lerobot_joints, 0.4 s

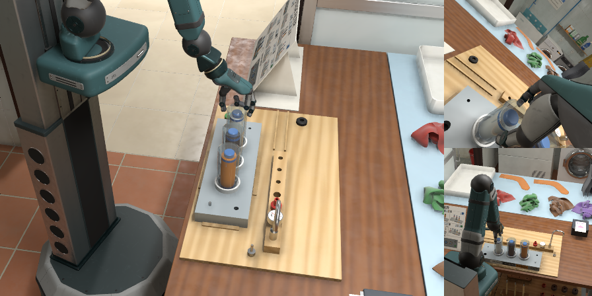R joints -13 24 140 -21 0, 466 107 175, 0 0 -100, 97 22 0, 40, tips 19 8 125, 14 83 125, 6 44 69. Torso joints 776. Base. Camera 922 -1009 1096, -31 68 -66, 90 43 3
{"j1.pos": -12.7, "j2.pos": 24.0, "j3.pos": 140.0, "j4.pos": -20.8, "j5.pos": -0.2, "grip.pos": 42, "thumb_x.pos": 18.5, "thumb_y.pos": 8.5, "thumb_z.pos": 124.7, "index_x.pos": 13.6, "index_y.pos": 82.7, "index_z.pos": 125.4, "middle_x.pos": 6.3, "middle_y.pos": 44.4, "middle_z.pos": 69.0, "t1.pos": 775.8, "forward.pos": 0.0, "left.pos": 0.0, "turn_left.pos": 0.0}

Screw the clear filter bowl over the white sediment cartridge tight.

{"j1.pos": -12.7, "j2.pos": 24.0, "j3.pos": 139.9, "j4.pos": -20.7, "j5.pos": -0.2, "grip.pos": 27, "thumb_x.pos": -6.2, "thumb_y.pos": 19.0, "thumb_z.pos": 124.4, "index_x.pos": 38.0, "index_y.pos": 71.1, "index_z.pos": 125.7, "middle_x.pos": 6.3, "middle_y.pos": 44.4, "middle_z.pos": 68.2, "t1.pos": 775.8, "forward.pos": 0.0, "left.pos": 0.0, "turn_left.pos": 0.0}
